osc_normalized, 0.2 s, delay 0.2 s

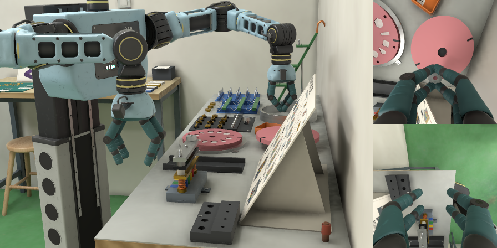R 403 -299 991, 0 0 -100, -94 -35 0, 45, tips 19 -31 131, 19 30 131, -19 30 131, -19 -30 131. L 451 359 962, 1 1 -100, 88 48 1, 0, tips 19 3 130, 19 -3 131, -19 -5 131, -19 6 131. Base. Camera 1009 -1029 1302, -53 81 -25, 84 54 -4

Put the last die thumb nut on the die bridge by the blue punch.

[0.000, 0.000, 0.000, 0.000, 0.000, 0.000, 0.20, 0.000, 0.000, 0.000, 0.000, 0.000, 0.000, 0.000, 0.000, 0.000, 0.000, 0.000, 0.000, -0.036, -0.328, 0.043, 0.010, -0.004, 0.164, 1.00, 0.000, 0.000, 0.000, 0.000, 0.000, 0.000, 0.000, 0.000, 0.000, 0.000, 0.000, 0.000, 0.000, 0.000, 0.000]
